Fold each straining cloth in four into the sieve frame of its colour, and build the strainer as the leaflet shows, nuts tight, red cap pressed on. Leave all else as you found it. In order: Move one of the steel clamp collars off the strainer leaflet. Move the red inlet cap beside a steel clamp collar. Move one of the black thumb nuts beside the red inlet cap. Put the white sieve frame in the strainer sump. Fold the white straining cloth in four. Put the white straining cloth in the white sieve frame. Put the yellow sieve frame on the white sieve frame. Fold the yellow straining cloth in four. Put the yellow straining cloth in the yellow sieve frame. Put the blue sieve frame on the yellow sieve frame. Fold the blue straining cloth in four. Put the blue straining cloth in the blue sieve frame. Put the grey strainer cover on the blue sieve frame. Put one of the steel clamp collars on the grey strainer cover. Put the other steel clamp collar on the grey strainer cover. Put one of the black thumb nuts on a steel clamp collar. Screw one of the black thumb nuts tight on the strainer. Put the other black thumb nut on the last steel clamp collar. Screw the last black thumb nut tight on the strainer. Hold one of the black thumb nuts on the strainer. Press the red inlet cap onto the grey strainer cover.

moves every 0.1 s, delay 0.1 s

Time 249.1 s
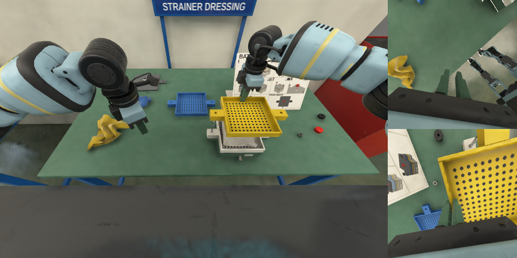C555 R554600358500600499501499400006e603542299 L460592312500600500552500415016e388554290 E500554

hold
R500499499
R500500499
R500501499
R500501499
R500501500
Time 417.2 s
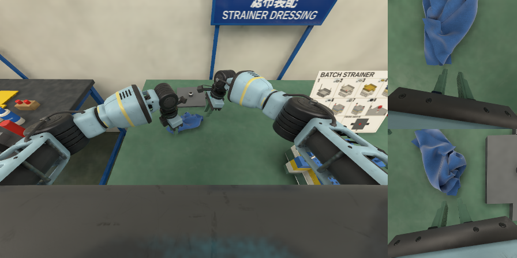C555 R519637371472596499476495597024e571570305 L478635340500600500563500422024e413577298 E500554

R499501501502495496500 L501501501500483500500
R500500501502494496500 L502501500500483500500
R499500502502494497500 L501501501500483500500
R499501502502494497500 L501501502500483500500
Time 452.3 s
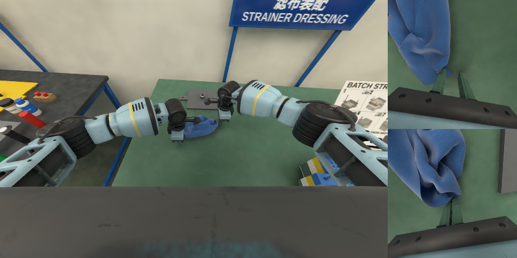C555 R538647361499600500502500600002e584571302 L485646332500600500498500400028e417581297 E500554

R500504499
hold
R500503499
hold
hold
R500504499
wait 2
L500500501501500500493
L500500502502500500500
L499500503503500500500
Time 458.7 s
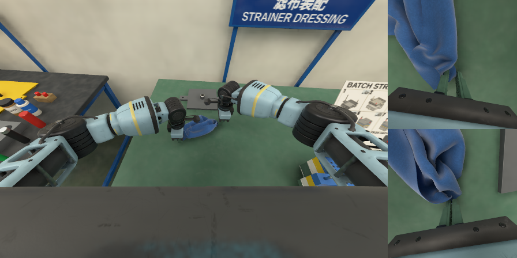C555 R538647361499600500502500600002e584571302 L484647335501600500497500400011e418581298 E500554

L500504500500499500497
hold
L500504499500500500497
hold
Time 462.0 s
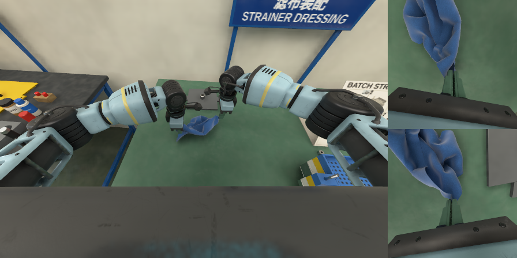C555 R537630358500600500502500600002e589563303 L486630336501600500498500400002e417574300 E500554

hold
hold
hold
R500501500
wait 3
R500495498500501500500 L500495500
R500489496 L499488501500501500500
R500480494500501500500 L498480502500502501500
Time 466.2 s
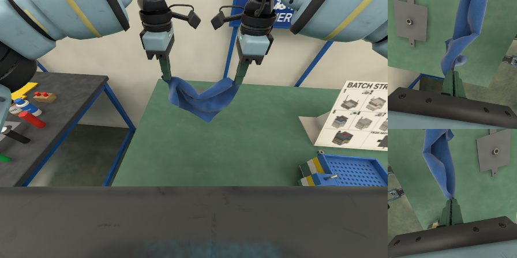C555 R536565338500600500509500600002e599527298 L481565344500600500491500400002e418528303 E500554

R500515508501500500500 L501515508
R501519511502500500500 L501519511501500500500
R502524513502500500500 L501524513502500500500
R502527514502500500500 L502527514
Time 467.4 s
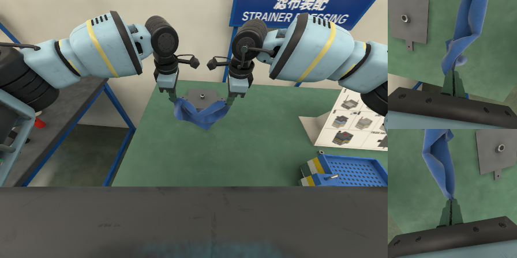C555 R536595342501600508509492599002e603542299 L481595347500600508491508401002e414543304 E500554

R498522478501501500500 L498521477501500500500
R497521477501500500500e508506496 L498521477
R498520477501500500500 L498521477501500500500
R498520477501500500500 L498521477
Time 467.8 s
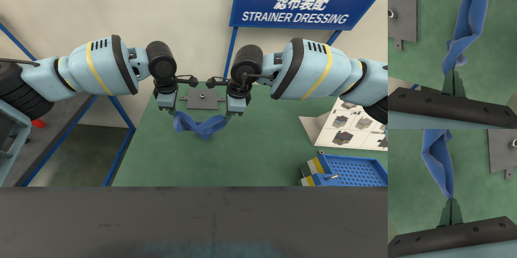C555 R535604332501600509510491599002e606545297 L480604337500600509491509401002e409548302 E500554

R498521477501500500500 L498520477501500500500
R498521477 L497521478
R498522477501500500500 L498521478501500500500
R498522478 L498522478e493509496
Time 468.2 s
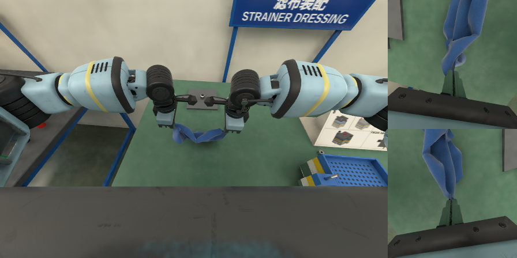C555 R534612323501599511510489599002e607549296 L480612329500599511491511401002e406552301 E500554

R498522479501500500500 L498522478501501499500e494509496
R498522479501500500500 L498522479
R498523479501500500500 L498523479501500500500
R498523479501500500500 L498523479
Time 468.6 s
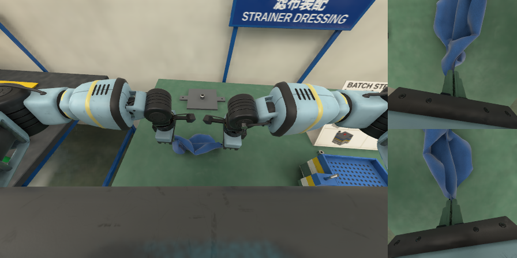C555 R533622314501599512510488599002e608554296 L479622319501599512490512401002e403556299 E500554

R498523480501500500500 L498524479501500500500
R498523480501500500500 L499523480501500500500
R498520483501500500500 L499520483501500500500
R499516486e497508500 L499516486
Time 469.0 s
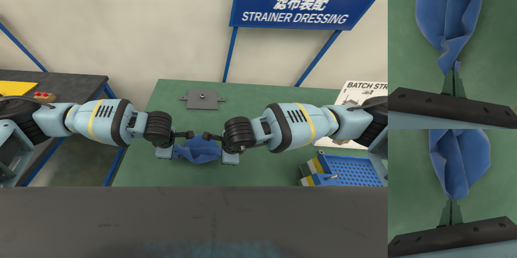C555 R533632305501599514510486599002e607561295 L478632310501599514491514401002e402563297 E500554

R500511490 L499511490
R500507494 L499507494
R500504497500500500500 L499504497
hold
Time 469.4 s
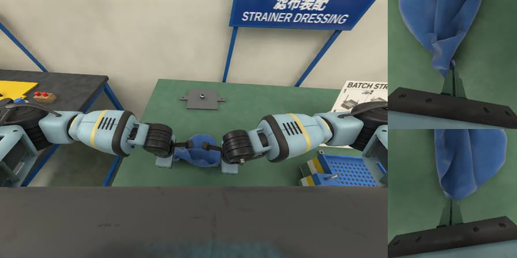C555 R532637300501599514510486598002e606564295 L477638305501599514490514402002e402567296 E500554

hold
hold
hold
R500495501 L500495501
R500489502 L500489502
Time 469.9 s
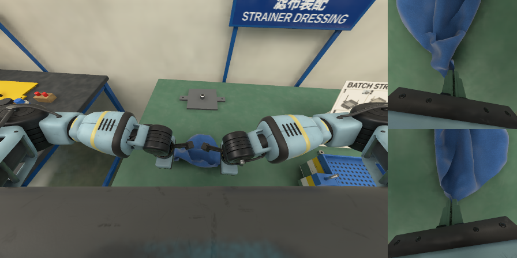C555 R532637300501599514509486598002e606564295 L477638305501599514490514401002e402567296 E500554

R500482503 L500482503e499487503
R500477503 L500477504e499484503
R501472505 L501472505e499483503
R501469505 L501469505e499482503
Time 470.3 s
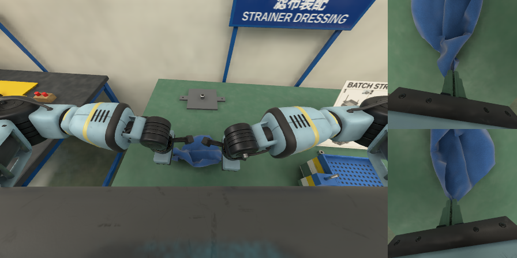C555 R532627302501599515510485598002e607558295 L478627307501599515491515402002e401560298 E500554

R500468505 L500467505
R500467505 L500466505
R500467504 L500467503501500500500
R500467502 L501468502
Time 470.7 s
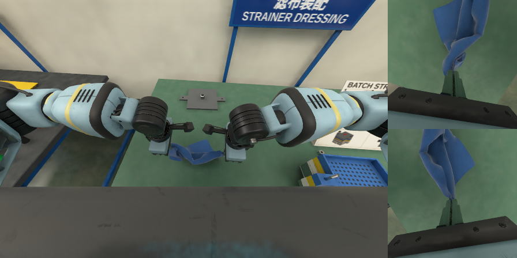C555 R533614303501599515509485598002e608552295 L478614309501599515491515402002e400554298 E500554

R500467499501500499500e499478501 L500468500
R500467498e500477500 L500467498
R500467497 L500467496
R500468495500500500500 L500467495501500500500
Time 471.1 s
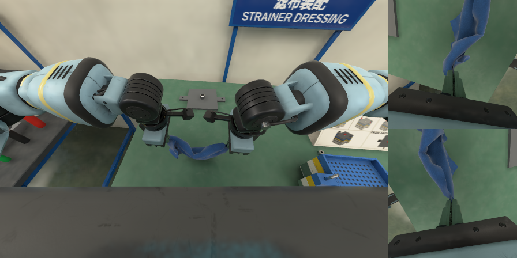C555 R532598303502599516509484598002e609541295 L478598308501599516491516402002e400544298 E500554

R500470493501500500500 L500470494
R499474491 L499474492
R498486488 L499486487e499489499
R498498486 L498497485e500494499
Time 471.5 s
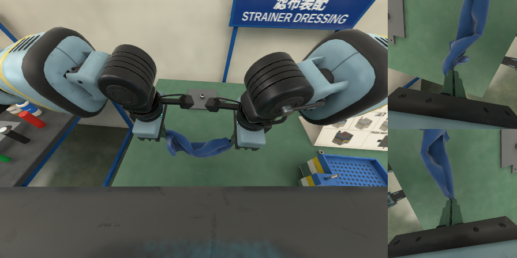C555 R532588300502599517509483598002e608536295 L477588305501599517491517402002e400539298 E500554

R499503487 L498503487e499499499
R499503491 L499503491
R500502495
R500501499
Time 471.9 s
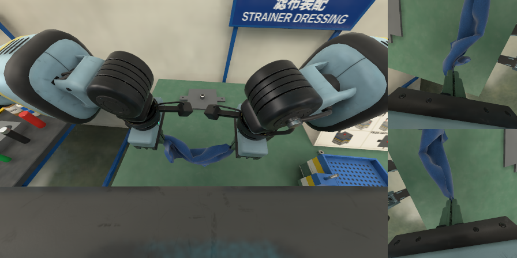C555 R532589295502599517509483598002e607536296 L477589300501599516491516402002e399538298 E500554

hold
hold
L500500500501500500500
hold
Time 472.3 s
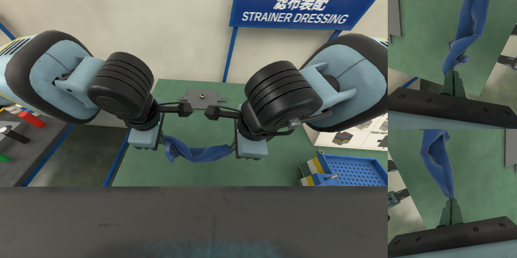C555 R532589295502599517509483598002e607536296 L477589300501599516491516402002e399538298 E500554

hold
hold
hold
hold
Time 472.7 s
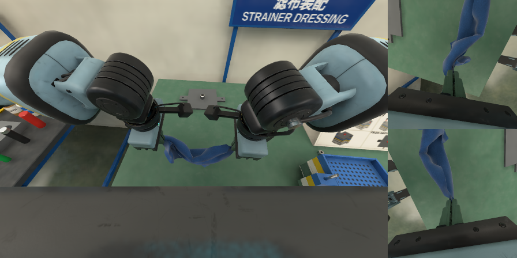C555 R532589295502599517509483598002e607536296 L477589300501599517491517402002e399538298 E500554

R500503502 L500503502
R501507504 L501507504499500500500
R501511507499500500500 L501511507
R501514510498500500500 L501514510499500500500
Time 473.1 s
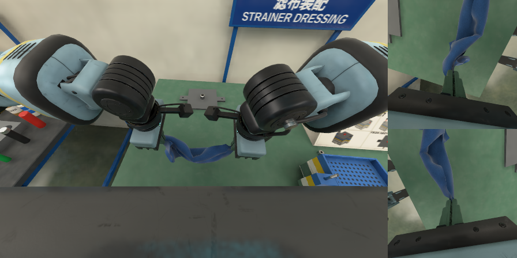C555 R532591296502599516509483598002e607537296 L477591301501599516491516402002e400539298 E500554

R501515514498500500500 L501515514498500500500
R502514517498500501500 L502514517497500500500
R502513519498500501500 L502513520498500500500
R502513520497500500500e501505500 L502513521498500500500
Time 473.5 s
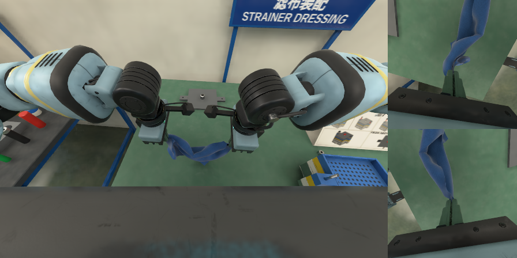C555 R533598304501599512509488599002e609542295 L478598309501599512491512401002e400544298 E500554

R502513521497500500500 L502513520497500500500
R502512521498500500500 L502513520
R502514520498500501500 L502514519498500500500
R502515519 L501515519498500501500
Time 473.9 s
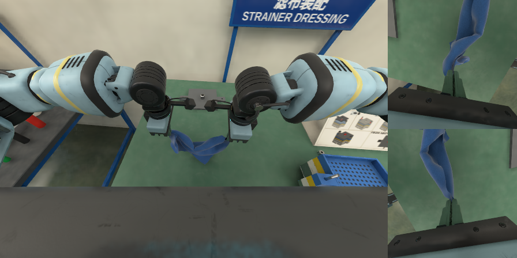C555 R533604313501600508509492599002e609545295 L479604318501600508491508401002e402548299 E500554

R502516518499500500500 L501516519498500500500
R501516518498500500500 L502516518499500500500e507505503
R501517518498500500500 L502516518499500500500
R502516518498500500500 L502516518498500500500
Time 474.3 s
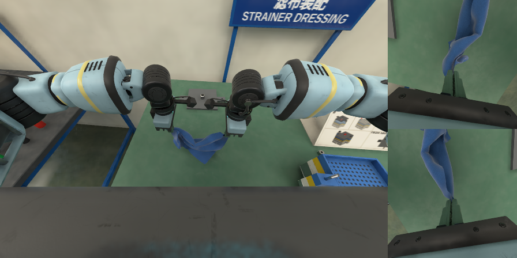C555 R534611321501600505509495599002e607549296 L479611326500600506490506401002e406551301 E500554

R502517517 L502517517
R501517517499500501500 L501517517499500500500
R501517517 L501517517499500500500
R501517517499501500500 L502518517499500500500
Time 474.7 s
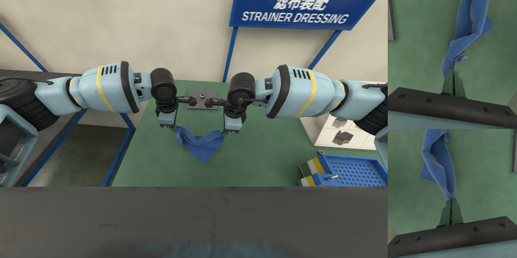C555 R535617327500600503509497600002e606552297 L480617332500600503491503400002e408554302 E500554

R502518517 L502518517499500500500
R502518517499500500500 L501518517
R502518517 L501518517
R501518516 L502518516499500500500
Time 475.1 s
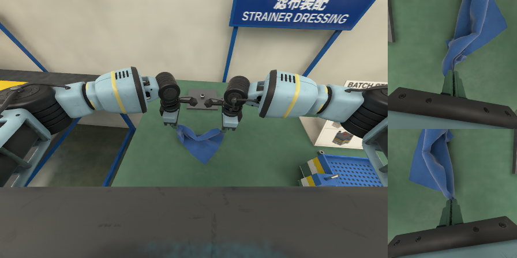C555 R536625335500600501510499600002e603556298 L481625340500600502490502400002e413558303 E500554

R501519516500500500500 L501519516
R501518516499500500500 L502518516
R501516514 L501516513
R501512511 L501513511
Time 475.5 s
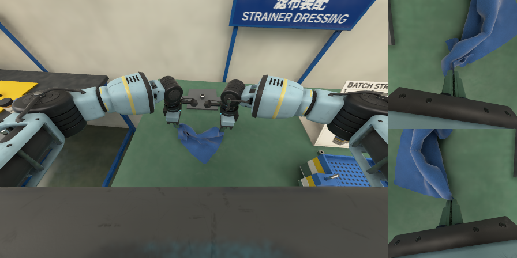C555 R536633341501600500510500600002e599560299 L481633346500600500490500400002e418563304 E500554

R500509507 L501509508500500500500
R501506505 L501506504
L500502502
hold
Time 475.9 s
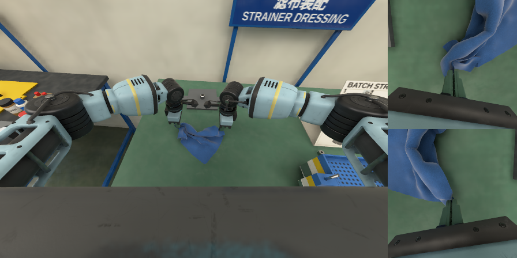C555 R537637345500600500510500600002e596563300 L482637349500600500490500400002e422565304 E500554

hold
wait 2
L500500500500500500525
hold
hold
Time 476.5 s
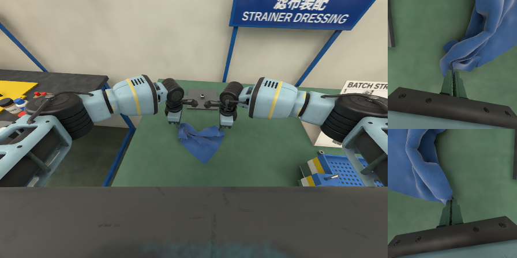C555 R537637344500600500510500600002e596563300 L482637350500600500490500400019e422565304 E500554

hold
hold
hold
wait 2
L498495501e500493501
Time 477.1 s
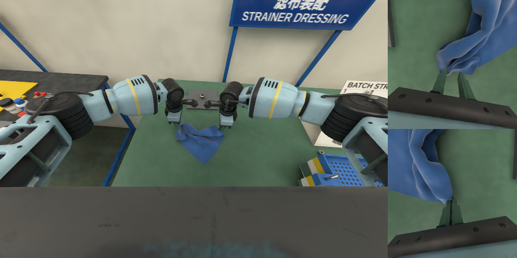C555 R537637344500600500510500600002e596563300 L482637350500600500490500400027e422565304 E500554

L497488501e497490501
L496480500e494488501
L495478497499499500500
L499476494500495500500
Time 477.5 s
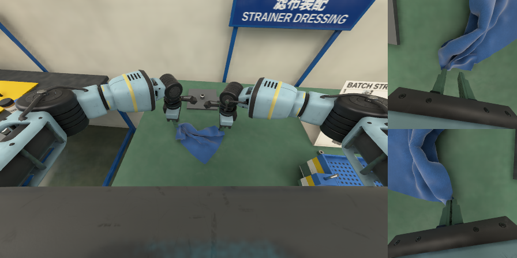C555 R537637345500600500510500600002e596563300 L480631350500600500491500400027e420562304 E500554

L505482486500491500500
L511490480500488500500
L516497475499485500500
L518500472499484500500
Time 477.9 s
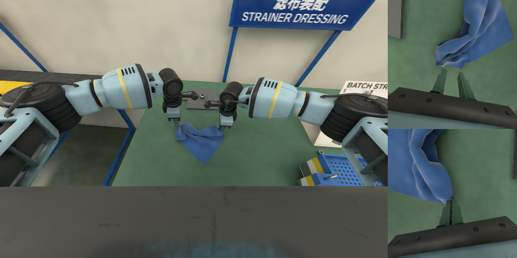C555 R537637345500600500510500600002e596563300 L484625342500600500509500400027e418559304 E500554

L518500472500484500500
L518501473500483500500e506501502
L519503474499483500500
L519506475499483500500
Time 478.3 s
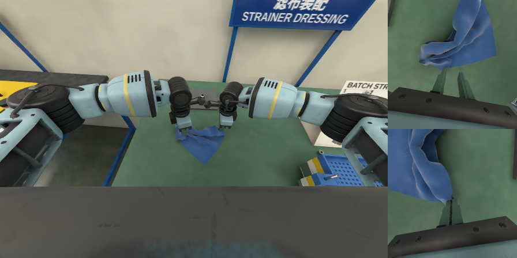C555 R537637344501600500510500600002e596563300 L492625330499600500533500406027e420560305 E500554

L519509476499483500500
L519511477500483500500
L520513477500484499500
L520514479500484499500
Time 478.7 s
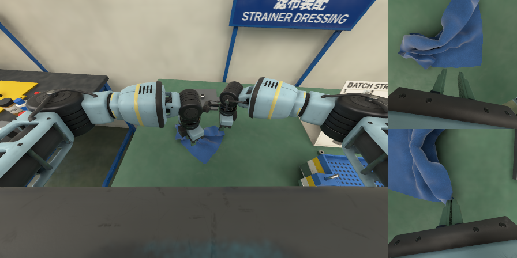C555 R537637345501600500510500600002e596563300 L499629320499600500553500415027e424563305 E500554

L520515479499483500500
L520516479500483500500
L519516480500485500500e517511498
L514517485500490500500e514510498
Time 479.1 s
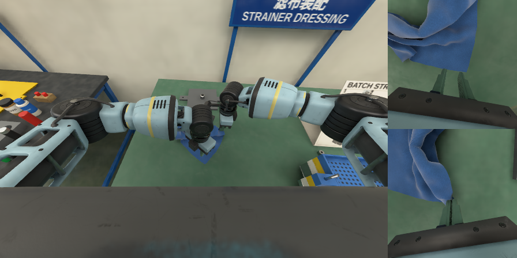C555 R537637345501600500510500600002e596563300 L508635311500600500573500431027e431569304 E500554

L508519493500495500500e509510497
L504517497
L502511500500499499500
L501506500
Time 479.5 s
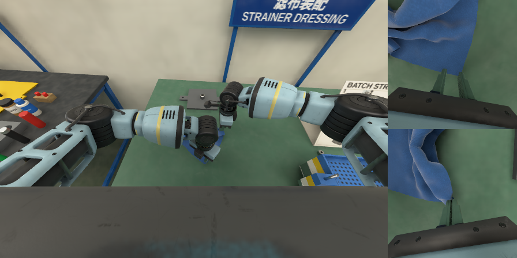C555 R537637345500600500510500600002e596563300 L511643308500600500578500437027e436573303 E500554

L500501500500500500500
hold
L500500500
hold
L500501500
L500502500
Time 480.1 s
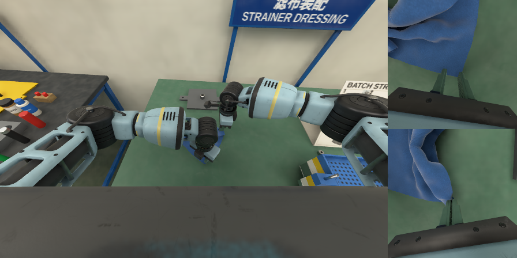C555 R537637345500600500510500600002e596563300 L512644308500600500578500437027e436574303 E500554

L500503500
L500504500
L500504500
L500503500
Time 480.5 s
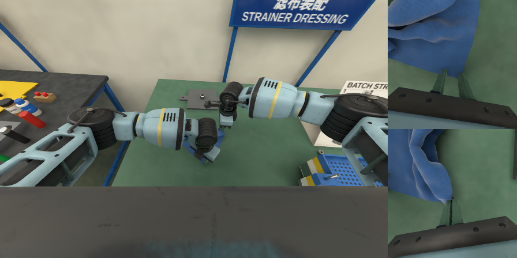C555 R537637345500600500510500600002e596563300 L512645308500600500578500437027e436575303 E500554

hold
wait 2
L500501500
L500502500
L500503500
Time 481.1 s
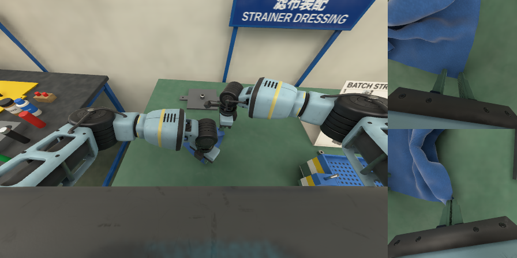C555 R537637345500600500510500600002e596563300 L512646308500600500578500437027e436576303 E500554

L500503500
L500503500
L500503500
L500504500
hold
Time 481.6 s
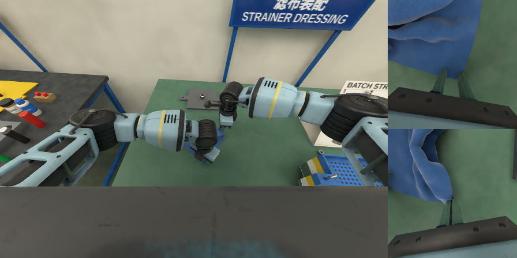C555 R537637345501600500510500600002e596563300 L512647309500600500578500437027e436576303 E500554

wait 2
L500503500500500500493
hold
L500503500500500499493
L499503500500500499493
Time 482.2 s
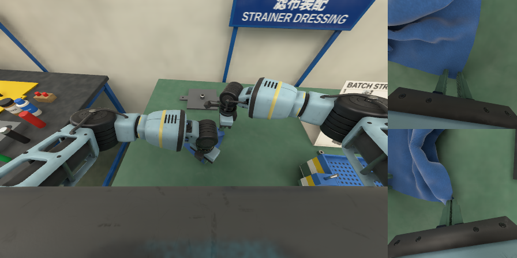C555 R537637345500600500510500600002e596563300 L512647308500600500578500437021e437576303 E500554

L499503500500500500493
L500503499500500500495
L500503499499500500496
hold
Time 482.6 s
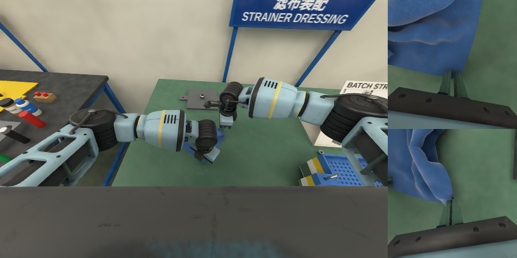C555 R537637345500600500510500600002e596563300 L512647308500600500578500437006e436576302 E500554

L499503499500500500497
hold
hold
hold
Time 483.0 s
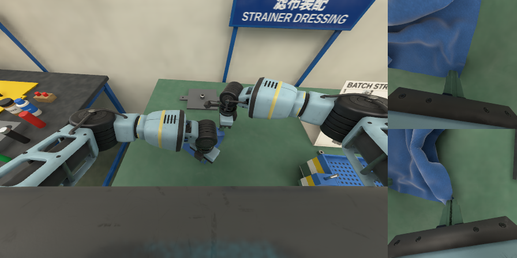C555 R537637345500600500510500600002e596563300 L512647309500600500578500437000e436576303 E500554

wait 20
L499504500
hold
L499503499
hold
hold
hold
hold
hold
hold
hold
hold
L499504500
hold
L499503500
hold
hold
hold
hold
hold
hold
hold
hold
hold
hold
hold
hold
hold
hold
hold
hold
hold
hold
hold
L499502500
L499500500
L500498500
L500497500
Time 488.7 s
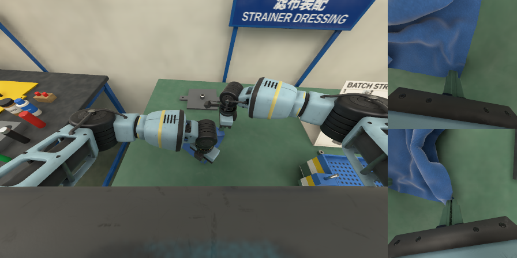C555 R536637345500600500510500600002e596563300 L511647308500600500578500437000e436576302 E500554

L500496499
L500496500
hold
L500499500
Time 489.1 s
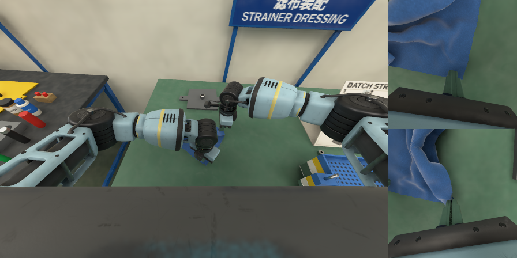C555 R537637345500600500510500600002e596563300 L512645308500600500578500437000e436575303 E500554

hold
hold
hold
L499500501500500500540
L498500502500500500540
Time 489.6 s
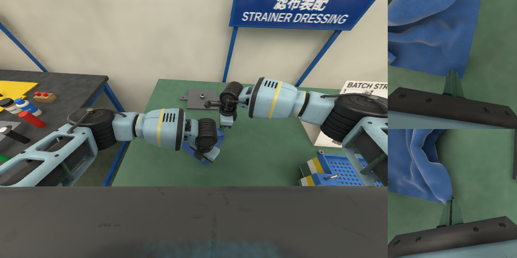C555 R537637345500600500510500600002e596563300 L512645308500600500578500437000e436575303 E500554

L498500502500500500539
L497500502
L497500503
L497500503
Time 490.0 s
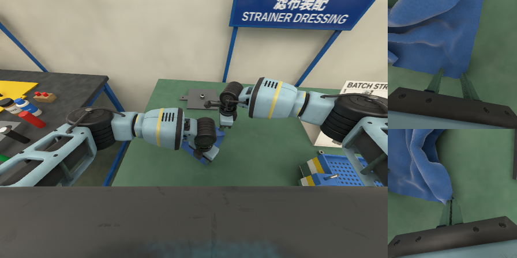C555 R537637345500600500510500600002e596563300 L510645309500600500578500437044e435575303 E500554

L497500502
L497500502
hold
L500500500
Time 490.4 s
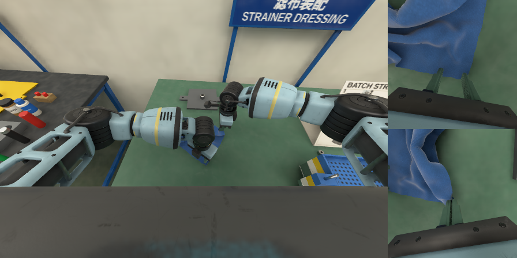C555 R537637345500600500510500600002e596563300 L509645310500600500578500437043e434575303 E500554

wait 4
L500501500
L500502500
L500503500
L500503500
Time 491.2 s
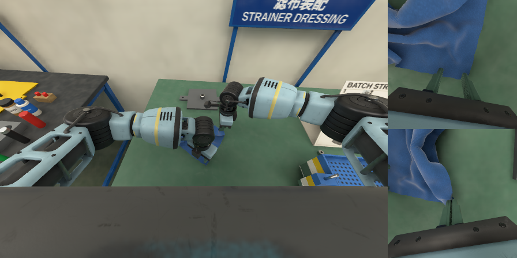C555 R537637345500600500510500600002e596563300 L509645310500600500578500437043e434575303 E500554

hold
hold
hold
L500501500
L500503500
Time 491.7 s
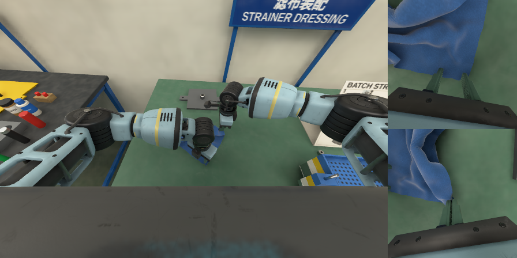C555 R537637345500600500510500600002e596563300 L509646310500600500578500437043e434576302 E500554

L500504500
L500504500
L500504500
hold
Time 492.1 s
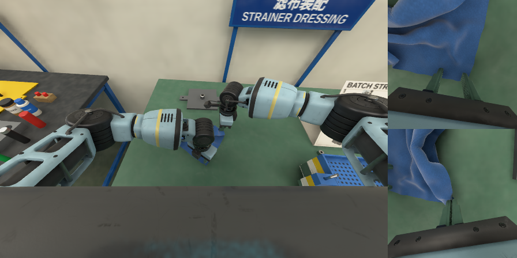C555 R537637345501600500510500600002e596563300 L509647310500600500578500437043e434576303 E500554

hold
hold
hold
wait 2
L499503500
